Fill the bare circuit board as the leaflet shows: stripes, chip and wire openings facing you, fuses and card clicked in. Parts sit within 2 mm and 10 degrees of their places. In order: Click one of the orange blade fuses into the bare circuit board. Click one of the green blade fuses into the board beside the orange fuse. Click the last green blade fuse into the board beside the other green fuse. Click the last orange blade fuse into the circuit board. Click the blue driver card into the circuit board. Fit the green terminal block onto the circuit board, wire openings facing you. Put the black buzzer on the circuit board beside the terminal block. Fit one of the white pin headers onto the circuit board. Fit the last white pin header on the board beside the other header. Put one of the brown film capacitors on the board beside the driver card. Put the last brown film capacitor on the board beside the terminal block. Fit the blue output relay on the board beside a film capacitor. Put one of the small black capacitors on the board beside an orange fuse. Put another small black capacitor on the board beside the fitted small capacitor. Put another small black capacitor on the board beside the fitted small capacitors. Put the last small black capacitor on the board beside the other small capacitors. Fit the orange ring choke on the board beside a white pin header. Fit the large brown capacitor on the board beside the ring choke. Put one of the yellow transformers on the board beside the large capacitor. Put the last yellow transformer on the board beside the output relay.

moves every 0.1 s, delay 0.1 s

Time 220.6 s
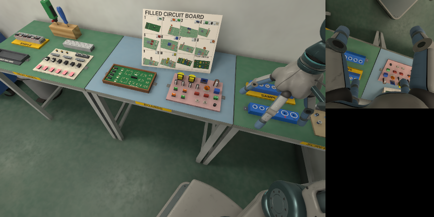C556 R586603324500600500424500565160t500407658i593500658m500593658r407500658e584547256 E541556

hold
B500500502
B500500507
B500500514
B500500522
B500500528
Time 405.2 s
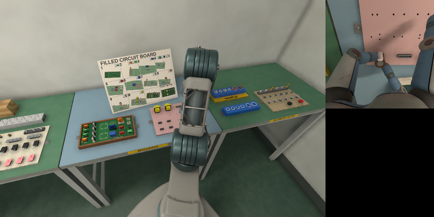C545 R539657423500600500414500551020t500481657i618500644m500520658r382500644e527562358 E463545

R488476496i493500505r507500505
R475476492i493500505r507500505
R464479487i493500505r507500505
R455486484r506500504
R451492483i498500501r503500502
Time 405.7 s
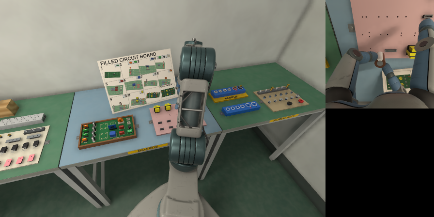C545 R529645420500600501414500551020t500481658i608500651m500520658r392500651e522557351 E463545

R449496483i502500499
R449498483
R449500483i500500499r499500499
R450500482i501500499
R449500482
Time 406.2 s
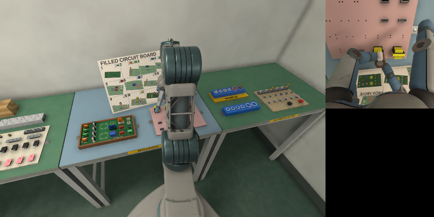C545 R503643411501600501414500551020t500481658i607500651m500520658r395500653e510554343 E463545

R449499482i496500502r503500501
R449500483
R450500483i495500503r505500502
R450500483i495500502r505500503e483501496
R449500482e482501497
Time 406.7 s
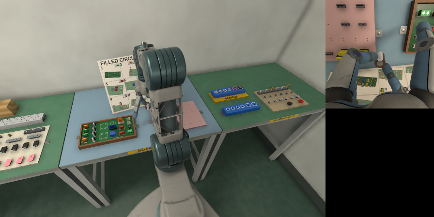C545 R476643401501600500414500551020t500481658i603500653m500520658r398500653e498552337 E463545

R450500483e479501497
R449500482499499501500i497500501e476502497
R449502482
R451505483
R455509485
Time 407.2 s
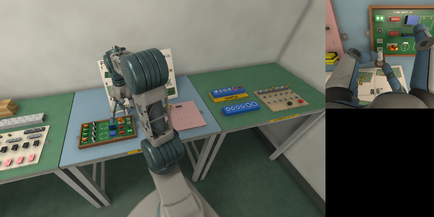C545 R449643392500600499414500551020t500481658i598500655m500520658r402500656e486553336 E463545

R462513487
R475517491
R486519495
R495516499
R499511500
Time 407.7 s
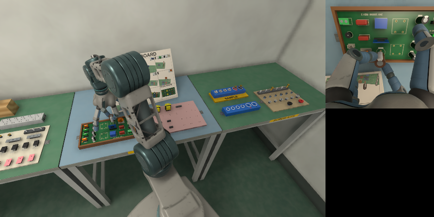C545 R432651386500600499414500551020t500481658i598500655m500520658r402500656e475556337 E463545

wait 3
R500500500
hold
hold
R501501500
R501503500
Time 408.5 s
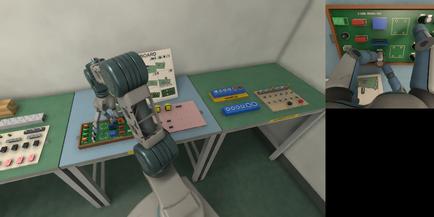C545 R432654386500600499414500551020t500481658i598500655m500520658r402500656e475557338 E463545

R500503500500500499500
R500503500
R500503500
R500503500
hold
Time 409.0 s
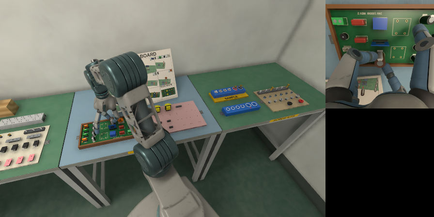C545 R432655386501600499414501551020t500481658i598500655m500520658r402500656e474557338 E463545

hold
hold
Rt500505498m500492497r499500499
Rt500502499m500497499r499500500
Rt500499500m500501500r500500501
Rt500497500m500503500r501500500
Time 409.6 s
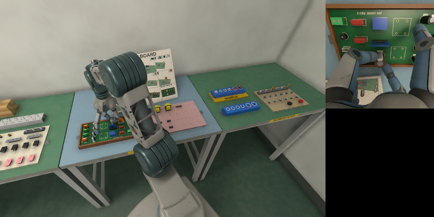C545 R432656386501600499414501551021t500481658i598500655m500520658r401500656e474557338 E463545

Rt500496500m500504500r501500500
Rr498500498
Ri509500496m500501500r492500495
Ri517500490r485500490
R500499500
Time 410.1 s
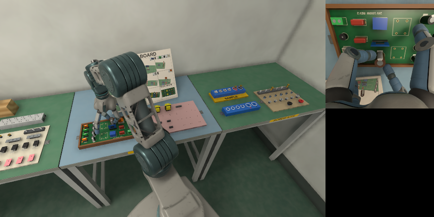C545 R432656386501600499414501551029t500476658i599500655m500524658r399500655e474557338 E463545

R500494500i514500490r484500488
R502489501500501500500i510500493
R508487504500504500500i507500495r491500492
R517487507500508500500t500497500i506500495m500503500
R527490511500513501500i504500496r497500497
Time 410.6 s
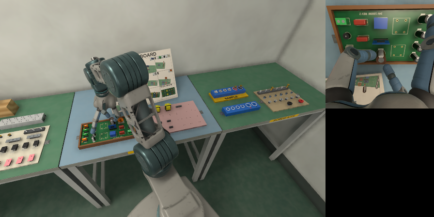C545 R433652386501600499415501553029t500476658i620500642m500524658r379500641e475556338 E463545

R535494514500516501500t500497500
R540497517500518500500
R542498518500518500500
R543499518500519500500
R543500518500519500500
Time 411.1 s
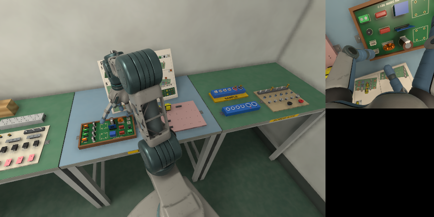C545 R451649394500600500434500575035t500473658i624500638m500527658r376500638e485554338 E463545

R542500518500519500500
R542500518500519500500
R543500517500519500500
R542500517500518500500
R539500516500517500500
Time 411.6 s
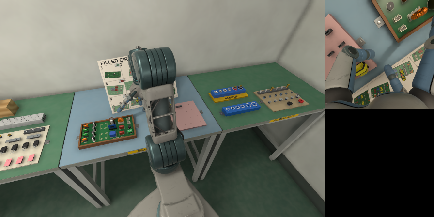C545 R474649404499600500464500593035t500473658i624500638m500527658r376500638e495554341 E463545

R535501515500515500500
R527504511500512500500
R518507508500508500500
R509508504500504500500
R502507501
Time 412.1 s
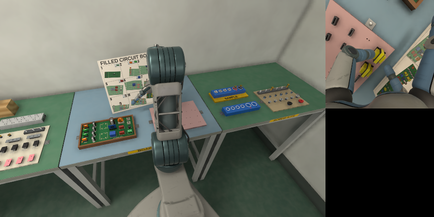C545 R490650410498600500488500599035t500473658i624500638m500527658r376500638e501555346 E463545

R500504500
hold
R500500500
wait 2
R499504500
R499509500
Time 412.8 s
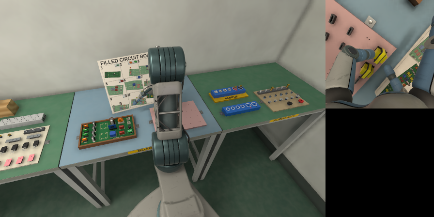C545 R491652411498600500489500599035t500473658i624500638m500527658r376500638e501556347 E463545

R499511500
R500510499
R500509499
R500507500
hold
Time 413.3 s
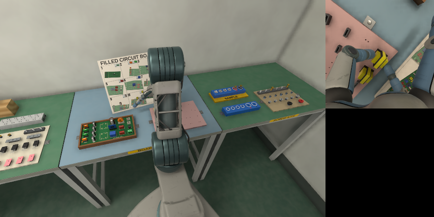C545 R491657411498600500489500599035t500473658i624500638m500527658r376500638e501556349 E463545

R500501500
R500501500t500506500m500493500
hold
Rt500506499m500493499
Rt500502499m500495498
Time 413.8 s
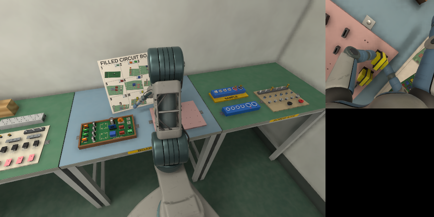C545 R491659411498600500489500599029t500476658i624500638m500524659r376500638e501557349 E463545

Rt500505497i498500502m500492495r503500503
Ri496500503m500492496r505500504
R500499500i495500504r506500505
R500494500i495500505r507500505
R499488500i496500503r506500504
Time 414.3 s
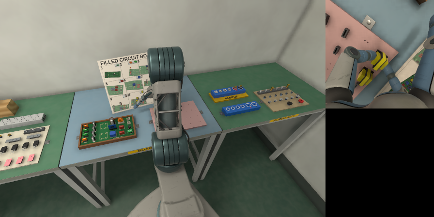C545 R491659411498600500489500599028t500476657i620500641m500523658r381500642e501557349 E463545

R496481498i494500504r505500504
R490476495i493500505
R478476490r503500502
R466479486r505500503
R458485483i495500503r505500503
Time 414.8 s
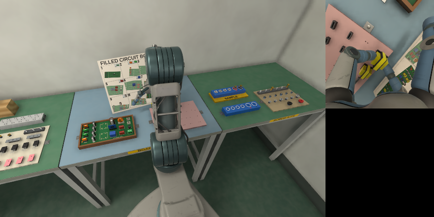C545 R486649409498600500489500599028t500476657i612500647m500523658r387500647e499554344 E463545

R454491481
R453496480
R452498480i498500502r502500502
R452499480
R452500480
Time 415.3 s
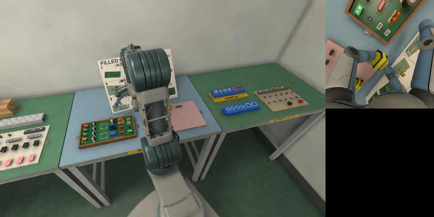C545 R462644399499600500489500599028t500476657i608500650m500523658r392500650e489553337 E463545

R453500479
R453501480
R453502480
R453505480
R457509482
